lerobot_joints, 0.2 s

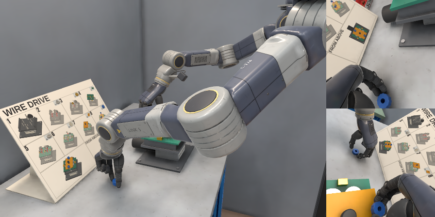R joints 24 64 -84 79 60 -58 5, 535 -2 140, -5 -7 -100, 65 76 -8, 19, tips 14 31 124, 24 64 125, 7 65 125, -10 43 56, -22 42 51. L joints 46 60 -96 60 83 -45 -35, 562 230 19, -9 10 -99, -70 70 13, 33, tips 15 -23 125, 24 -70 126, 6 -71 125, -10 -40 66, -22 -39 59. Torso joints 680. Base. Camera 190 797 486, 34 -88 -33, -93 -35 0
{"right_j1.pos": 24.1, "right_j2.pos": 63.7, "right_j3.pos": -84.1, "right_j4.pos": 79.4, "right_j5.pos": 59.7, "right_j6.pos": -58.2, "right_j7.pos": 5.1, "right_grip.pos": 19, "right_thumb_x.pos": 14.5, "right_thumb_y.pos": 30.9, "right_thumb_z.pos": 124.2, "right_index_x.pos": 23.7, "right_index_y.pos": 63.6, "right_index_z.pos": 124.7, "right_middle_x.pos": 7.0, "right_middle_y.pos": 65.5, "right_middle_z.pos": 125.0, "right_ring_x.pos": -10.2, "right_ring_y.pos": 42.8, "right_ring_z.pos": 56.1, "right_little_x.pos": -21.9, "right_little_y.pos": 41.6, "right_little_z.pos": 50.8, "left_j1.pos": 46.2, "left_j2.pos": 60.2, "left_j3.pos": -96.2, "left_j4.pos": 60.0, "left_j5.pos": 83.3, "left_j6.pos": -45.0, "left_j7.pos": -35.2, "left_grip.pos": 34, "left_thumb_x.pos": 14.8, "left_thumb_y.pos": -23.0, "left_thumb_z.pos": 124.6, "left_index_x.pos": 23.9, "left_index_y.pos": -70.4, "left_index_z.pos": 125.8, "left_middle_x.pos": 6.0, "left_middle_y.pos": -70.9, "left_middle_z.pos": 125.2, "left_ring_x.pos": -9.7, "left_ring_y.pos": -40.2, "left_ring_z.pos": 66.2, "left_little_x.pos": -21.7, "left_little_y.pos": -39.1, "left_little_z.pos": 59.3, "t1.pos": 679.7, "forward.pos": 0.0, "left.pos": 0.0, "turn_left.pos": 0.0}

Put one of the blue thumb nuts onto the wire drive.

{"right_j1.pos": 20.8, "right_j2.pos": 61.8, "right_j3.pos": -83.5, "right_j4.pos": 82.4, "right_j5.pos": 43.0, "right_j6.pos": -66.6, "right_j7.pos": 36.3, "right_grip.pos": 4, "right_thumb_x.pos": 16.6, "right_thumb_y.pos": 52.3, "right_thumb_z.pos": 117.0, "right_index_x.pos": 22.7, "right_index_y.pos": 55.1, "right_index_z.pos": 121.9, "right_middle_x.pos": 6.1, "right_middle_y.pos": 51.9, "right_middle_z.pos": 119.5, "right_ring_x.pos": -10.3, "right_ring_y.pos": 43.0, "right_ring_z.pos": 56.1, "right_little_x.pos": -21.5, "right_little_y.pos": 41.6, "right_little_z.pos": 50.7, "left_j1.pos": 46.2, "left_j2.pos": 60.2, "left_j3.pos": -96.2, "left_j4.pos": 59.9, "left_j5.pos": 83.3, "left_j6.pos": -45.0, "left_j7.pos": -35.2, "left_grip.pos": 34, "left_thumb_x.pos": 14.9, "left_thumb_y.pos": -23.2, "left_thumb_z.pos": 124.5, "left_index_x.pos": 23.8, "left_index_y.pos": -70.4, "left_index_z.pos": 125.8, "left_middle_x.pos": 6.8, "left_middle_y.pos": -70.6, "left_middle_z.pos": 125.1, "left_ring_x.pos": -9.8, "left_ring_y.pos": -39.9, "left_ring_z.pos": 65.8, "left_little_x.pos": -21.5, "left_little_y.pos": -39.1, "left_little_z.pos": 59.4, "t1.pos": 679.5, "forward.pos": 0.0, "left.pos": 0.0, "turn_left.pos": 0.0}
